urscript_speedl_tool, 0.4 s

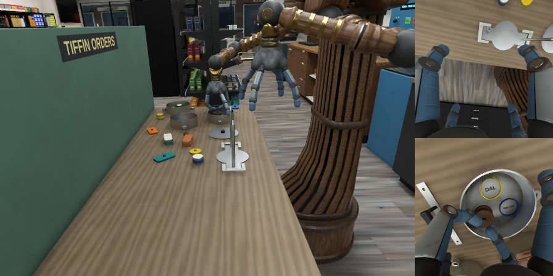R 37 483 1635, 0 100 -1, -90 -1 -43, 17, tips 0 -19 162, 139 0 162, 0 18 162, -140 0 161. L 207 259 989, 0 100 0, -78 0 62, 195, tips 0 110 179, 110 0 179, 0 -110 179, -110 0 179. Base. Camera 537, -2 38 93, 100 5 0

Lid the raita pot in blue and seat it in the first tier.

speedl(in_tool([-0.042, -0.067, -0.124, 0.00, -0.01, -0.06]), a=5) # right
rq_move(233) # right
set_thumb([0.000, 0.000, 0.000]) # right
set_index([0.011, -0.002, -0.006]) # right
set_middle([0.000, 0.000, 0.000]) # right
set_ring([-0.015, 0.000, -0.008]) # right
speedl(in_tool([0.000, 0.000, 0.000, 0.00, 0.00, 0.00]), a=5) # left
rq_move(0) # left
set_thumb([0.000, 0.000, 0.000]) # left
set_index([0.000, 0.000, 0.000]) # left
set_middle([0.000, 0.000, 0.000]) # left
set_ring([0.000, 0.000, 0.000]) # left
set_base([0.000, 0.000, 0.000])
